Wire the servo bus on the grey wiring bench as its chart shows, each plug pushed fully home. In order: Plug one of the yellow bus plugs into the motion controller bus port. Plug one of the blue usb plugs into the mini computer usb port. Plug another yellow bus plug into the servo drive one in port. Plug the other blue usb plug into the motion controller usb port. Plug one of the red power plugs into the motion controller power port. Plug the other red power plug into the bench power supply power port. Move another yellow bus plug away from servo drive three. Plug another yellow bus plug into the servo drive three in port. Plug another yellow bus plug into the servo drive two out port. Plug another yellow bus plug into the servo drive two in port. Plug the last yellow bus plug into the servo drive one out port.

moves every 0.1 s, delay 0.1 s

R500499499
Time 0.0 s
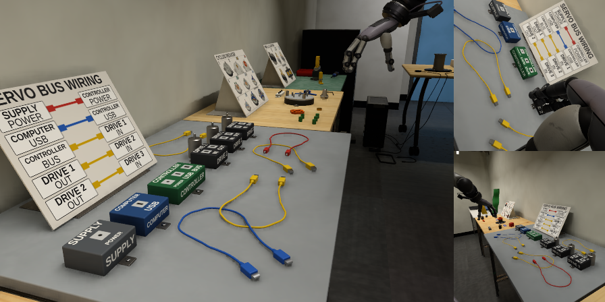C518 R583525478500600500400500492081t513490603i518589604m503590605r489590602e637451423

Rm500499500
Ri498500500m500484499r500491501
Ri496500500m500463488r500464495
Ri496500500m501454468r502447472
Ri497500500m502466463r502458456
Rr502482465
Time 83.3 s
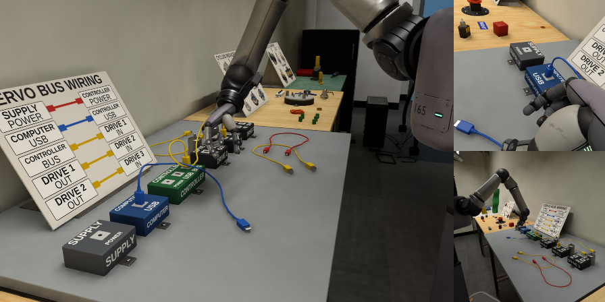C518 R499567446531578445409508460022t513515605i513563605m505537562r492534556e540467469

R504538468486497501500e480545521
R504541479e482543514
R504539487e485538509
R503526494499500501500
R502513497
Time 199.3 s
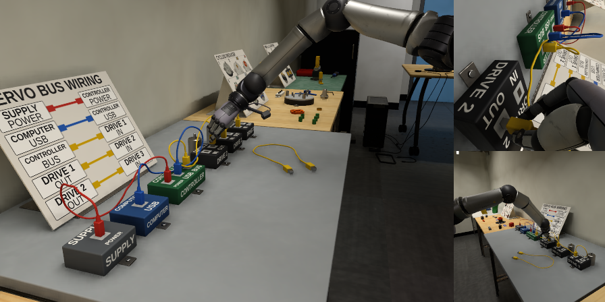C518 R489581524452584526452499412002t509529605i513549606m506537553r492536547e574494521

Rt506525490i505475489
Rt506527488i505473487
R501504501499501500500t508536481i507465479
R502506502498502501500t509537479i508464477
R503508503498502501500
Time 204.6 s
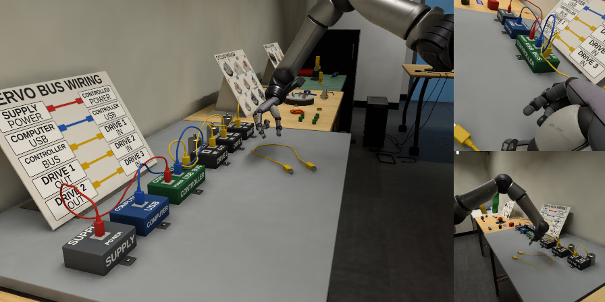C518 R533578516521581445407500464022t513515605i512563605m505537562r492534556e579486523

R513524490485510495500
R509524488490506497500
R506523488e503520509
R504515491498501499500
R502507495
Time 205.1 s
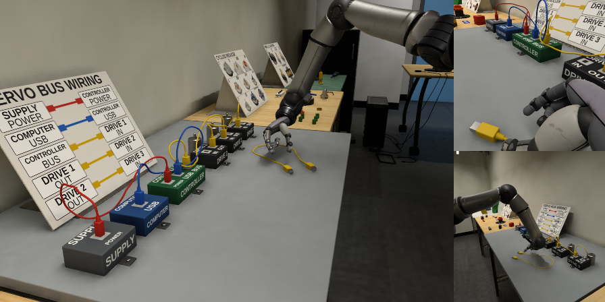C518 R538588511519569430403500474022t513515605i512563605m505537562r492534556e580496528

hold
hold
hold
R503502489500499500500
R505505479500497500500
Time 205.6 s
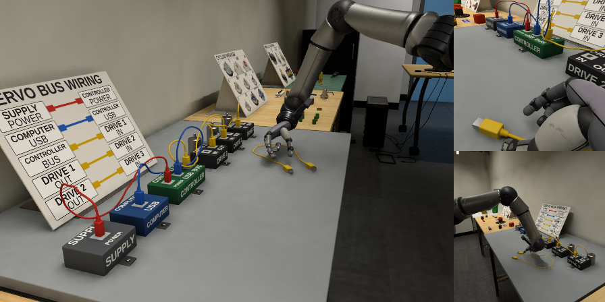C518 R538589510519568429403500474022t513515605i512563605m505537562r492534556e580496528

R506509475
R505511479500497501500
R504512487
R503511492t500502500i500499500
R501508496t501507499i501494499m500500499r500500499
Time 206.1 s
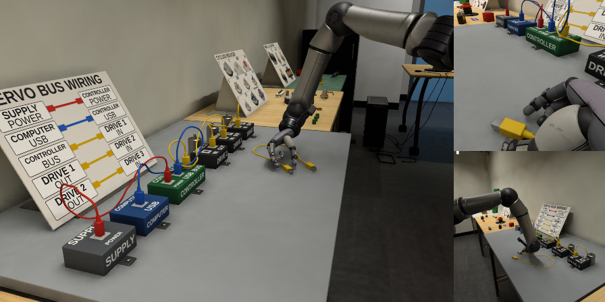C518 R540593503521568430404500471022t513516605i512563605m505537562r492534556e579497528

R501505498t500501500i500499500m500499500r500499500
Ri500500501r500499500
Ri500501500m500500501r500500501
Rr500501500
Rt500505500i500494500
Rt499505500i499496500
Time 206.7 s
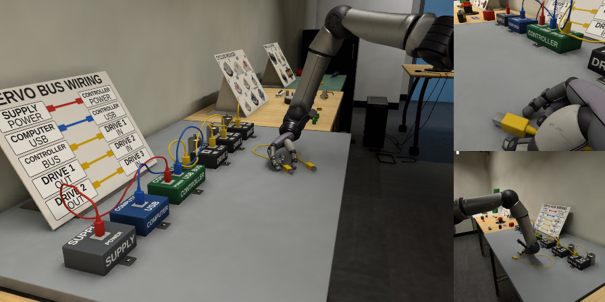C518 R540595502521568430404499471017t513518605i513560605m505536563r492534555e578499528

Rt499505500i500495500
Rt499505500i500494500
hold
Rt499504500i500494500
Rt499505500i500494500
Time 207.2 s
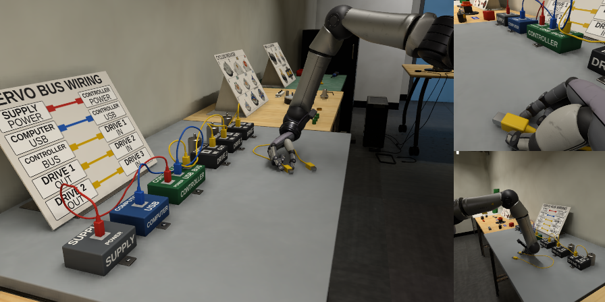C518 R540595502521568430404499471007t513525605i513552606m505537563r492534555e578499528

Rt499505500
Rt500509497i502491497m500500499r500500499
Rt501517493i503483492m500500497r500500497
Rt502521491i504480490
Rt500514495i502487495m500500497r500500498
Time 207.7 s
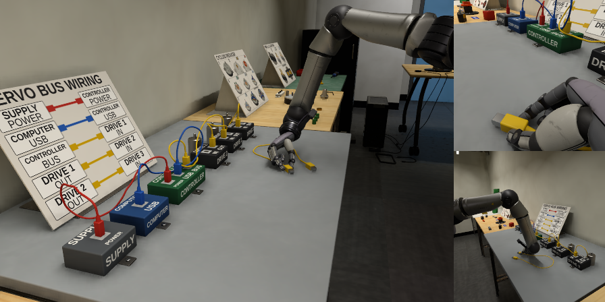C518 R540595502521568430404499471004t514527604i513550605m505537561r492534553e578499528

Rt500511497i502491497m500500497r500500498
R500499499i502490497r500500498
Rm500500497r500500498
Rr500500498
hold
Rm500500498r500501498
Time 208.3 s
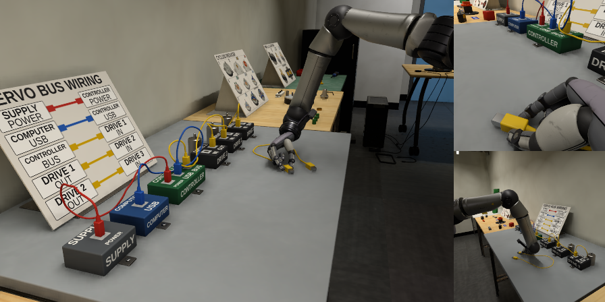C518 R540595502521568430404499471004t513527604i514550606m505537556r492534550e578499528

R500498499
R498488499e503490500
R496476500501501500500t501510497m500501498r500501499e505478498
R494468499507503502500e508464495
R493465499514506503500t501511496i501489496r500501499e511453491
R490462498521508505500t502514496i502486495
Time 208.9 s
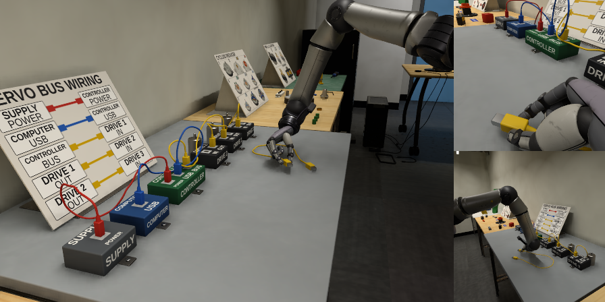C518 R539589502520570431404500472005t513527604i514550606m505538553r492536548e579493527

R487460499526510506500t502516495i502484494
R480460499530512506500t502518494i503482493
R474463500531512505500t503520492i504481491
R468468501532513503500t503522491i504479490e509463470
R464473501531512502500t502519493i503482492e491468450
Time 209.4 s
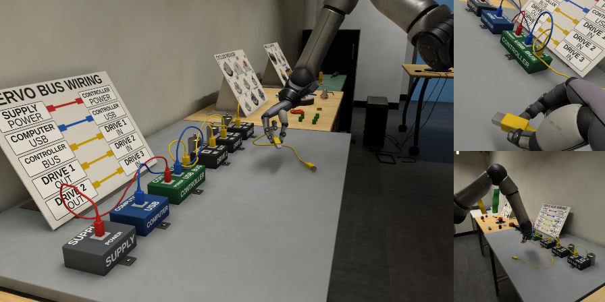C518 R530573503503593464401499488004t514527604i513550605m505538553r492536547e587467517

R462478501531512500500t501516494i503484494e472474421
R460482500531512499500t501518493i503482493e461484398
R456485499532513499500t502521492i504480492e461500392
R454488499532513499500t502521491i504479490e466516398
R453492500531512498500
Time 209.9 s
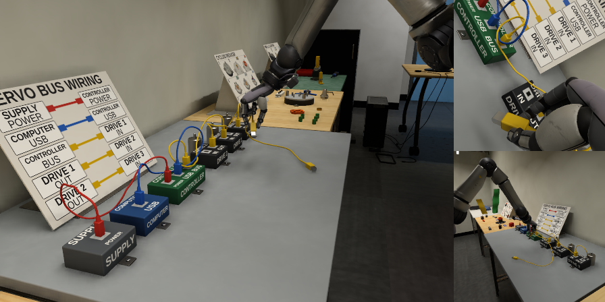C518 R515565506501600504400501505004t514528604i513550605m505538553r492536547e577461488

R453497501531512496500
R454504502530512495500
R457510503530512495500e474557462
R463515504527511495500e476558478
R469518505524509495500
